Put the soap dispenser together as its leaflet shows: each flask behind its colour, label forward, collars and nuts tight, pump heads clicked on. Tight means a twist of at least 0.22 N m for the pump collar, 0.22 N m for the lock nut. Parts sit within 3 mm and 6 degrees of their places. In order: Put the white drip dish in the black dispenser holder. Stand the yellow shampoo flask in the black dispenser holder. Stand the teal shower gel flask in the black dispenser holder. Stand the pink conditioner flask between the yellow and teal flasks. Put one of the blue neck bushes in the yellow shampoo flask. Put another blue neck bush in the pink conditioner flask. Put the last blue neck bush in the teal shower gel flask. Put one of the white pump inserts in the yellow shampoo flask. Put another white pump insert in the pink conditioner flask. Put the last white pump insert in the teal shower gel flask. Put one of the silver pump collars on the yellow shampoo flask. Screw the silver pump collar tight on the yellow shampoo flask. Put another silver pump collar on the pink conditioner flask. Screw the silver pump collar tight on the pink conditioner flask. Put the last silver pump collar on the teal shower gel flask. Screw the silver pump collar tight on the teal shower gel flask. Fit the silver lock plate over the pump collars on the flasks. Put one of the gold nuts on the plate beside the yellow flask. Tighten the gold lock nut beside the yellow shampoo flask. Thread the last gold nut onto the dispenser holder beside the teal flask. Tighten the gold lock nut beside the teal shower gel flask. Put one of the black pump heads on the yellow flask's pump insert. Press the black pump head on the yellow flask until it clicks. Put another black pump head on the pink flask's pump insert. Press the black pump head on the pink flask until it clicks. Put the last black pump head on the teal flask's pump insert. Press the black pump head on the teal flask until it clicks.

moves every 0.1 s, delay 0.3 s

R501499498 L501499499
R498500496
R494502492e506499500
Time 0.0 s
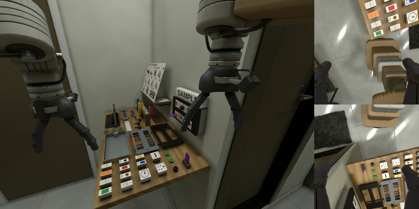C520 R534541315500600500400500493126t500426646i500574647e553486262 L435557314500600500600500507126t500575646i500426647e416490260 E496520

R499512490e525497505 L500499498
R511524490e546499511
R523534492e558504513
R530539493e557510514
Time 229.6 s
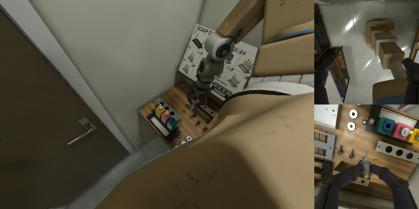C555 R545626337500600500417500555008t500487646i500512647e569504338 L403556254511598486577500564126t500575646i500426647e399483208 E460555

R470501487500491501500e479514508
R483507484500493501500e483514507
R492507485500495501500e487512505
R497503492
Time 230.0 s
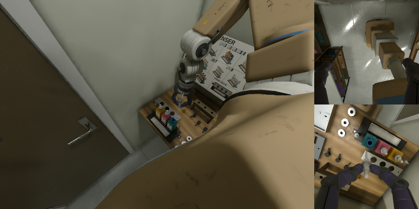C555 R527624334500600500408500540008t500487646i500512647e559508342 L403556254511598486577500564126t500575646i500426647e399484208 E460555

hold
hold
hold
hold
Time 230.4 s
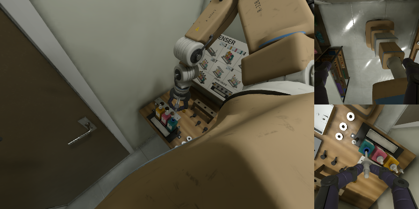C555 R524626330499600500406500535008t500487646i500512647e553512345 L403556254512598486577500564126t500575646i500426647e400483208 E460555

R500503498501500499500
R500509498
R500514498
R500518499501500500500
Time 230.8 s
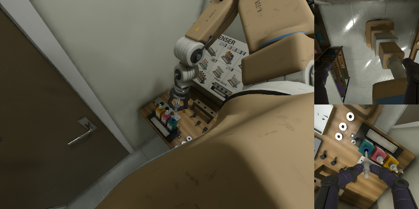C555 R524627330500600500406500535008t500487646i500512647e552512345 L403556254512598486577500564126t500575646i500426647e399484208 E460555

R500519499
R500518498t500508497i500489495e480510501
R501510498t500507497i500490496e482501499
Rt500509497i500488495e493499499
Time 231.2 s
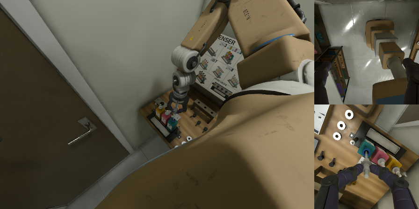C555 R523635330500600501406500535008t500487646i500512647e549519347 L403556254512598486577500564126t500575646i500426647e399484208 E460555

Rt500507497i500490496
hold
hold
hold
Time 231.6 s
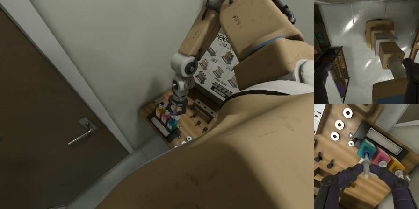C555 R524638330500600501406500535008t500487646i500512647e544519347 L403556254512598486577500564126t500575646i500426647e400483208 E460555

hold
R500499499 L501500498
R500500499 L501501498
R500501498
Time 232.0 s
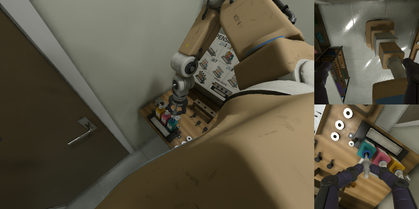C555 R524638330500600501406500535008t500487646i500512647e544519347 L403556254512598486577500564126t500575646i500426647e399483208 E460555

Re499503500 L500501498e502503503
R500500499 L500502498e502504503
R500501499 L501502498e501504503
R501502498 L501501498e501503503
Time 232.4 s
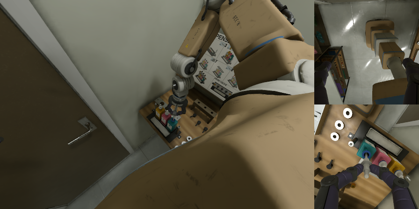C555 R524638330500600501406500535008t500487646i500512647e544520347 L403557254512598486577500564126t500575646i500426647e399484208 E460555

R501502498 L500502498e501504503
R500502499 L500503498e501504503
R500502499 L501503498e501504503
R500502499 L501503498e501504503
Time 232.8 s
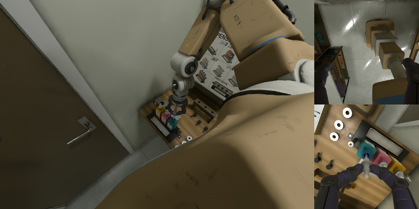C555 R524638329500600501406500535008t500487646i500512647e544519347 L403556254512598486577500564126t500575646i500426647e400483208 E460555

R500503498 L501503498e500505503
R500503498 L501504498e500505503
R500503499 L500504498e501505502
R501503499 L500504498e501505502
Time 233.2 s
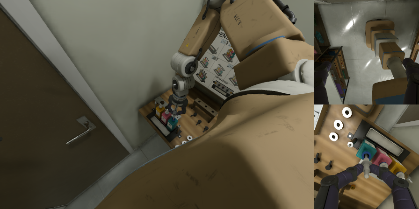C555 R523638330500600501406500535008t500487646i500512647e544519347 L403556254512598486577500564126t500575646i500426647e400484208 E460555

R501504499 L501504498e501506503
R500504498 L501504498e501506503
R500504498 L500504498e501506503
R500503499 L500504498e501506503
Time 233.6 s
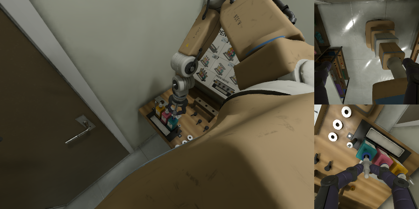C555 R524638330500600501406500535008t500487646i500512647e545519347 L403556254512598486577500564126t500575646i500426647e400483208 E460555

R500503499 L501504498e500506503
R500504499 L501504498e500505503
R500504499e499506500 L500505498e501506503
R501504498e499506500 L500505499e501506503
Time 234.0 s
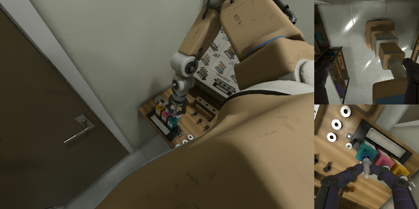C555 R524638330500600501406500535008t500487646i500512647e544519347 L403556254512598486577500564126t500575646i500426647e400483208 E460555

R501504498e499506500 L501504499e501506503
R500504499e499506500 L501504498e501506502
R500504499e499505500 L501505498e501506502
R500503499e499505500 L500504498e500505502
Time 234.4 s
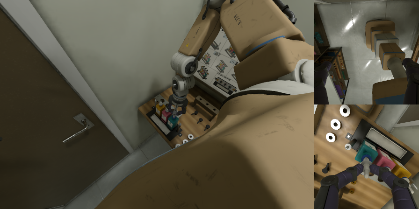C555 R524638329500600501406500535008t500487646i500512647e544519347 L403556254512598486577500564126t500575646i500426647e400483208 E460555

R500503498e499505500 L500504498e500505502
R500504498e499505500 L501504498e500506502
R501503499e499505500 L501504498e501506503
R501503499e499504500 L500503498e501505503
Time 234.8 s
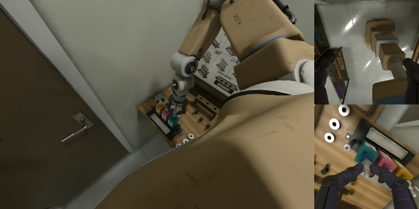C555 R523638330500600501406500535008t500487646i500512647e544519347 L403556254512598486577500564126t500575646i500426647e400483208 E460555

R500503499e499504500 L500503498e501504502
R500502499e499504500 L501503498e501504502
R500502498e499504500 L501503498e500505503
R500502498e499504500 L501502498e500504503
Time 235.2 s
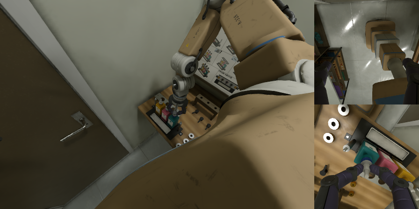C555 R524638330500600501406500535008t500487646i500512647e544519347 L403556254512598486577500564126t500575646i500426647e400483208 E460555

R500502499e499504500 L500502498e501504502
R501501499 L500502498
R501501499 L501502498
R500501499 L501502499
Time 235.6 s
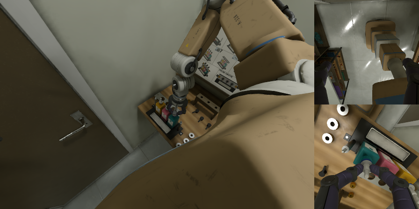C555 R523638330500600501406500535008t500487646i500512647e544519347 L403556254512598486577500564126t500575646i500426647e400483208 E460555

R500501498e498502500 Le501503503
Re499502499 L500501498
hold
R500500499t500508497i500487495
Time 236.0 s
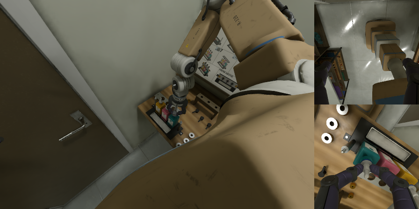C555 R524638330500600501406500535008t500487646i500512647e544520347 L403557254512598486577500564126t500575646i500426647e399484209 E460555

Rt500507498i500490496
R500499499
hold
Rt500507497
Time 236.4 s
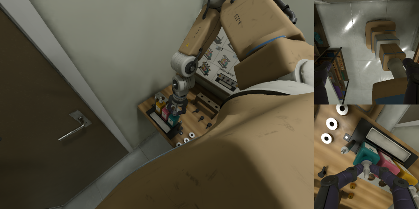C555 R523637330500600501406500535008t500487646i500512647e545519347 L403556254512598486577500564126t500575646i500426647e400483208 E460555

hold
hold
Rt500506497i500491496
Rt500503499i500496499
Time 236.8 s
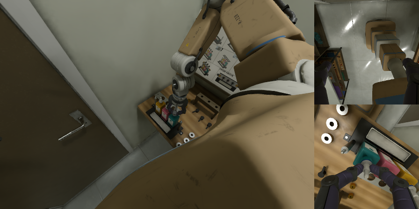C555 R523637329500600501406500535008t500487646i500512647e544519347 L403556254512598486577500564126t500575646i500426647e400483208 E460555

Rt500499500i500501500
Rt500497500i500503500
Rt500496500i500505500
Rt500490500i500511500
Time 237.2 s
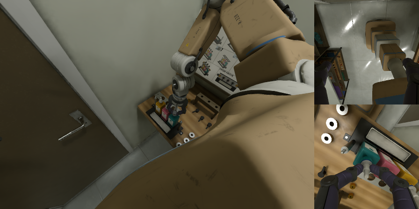C555 R523637330500600501406500535009t500487646i500512647e544519347 L403556254512598486577500564126t500575646i500426647e400483208 E460555

Rt500492500i500509500
hold
hold
hold
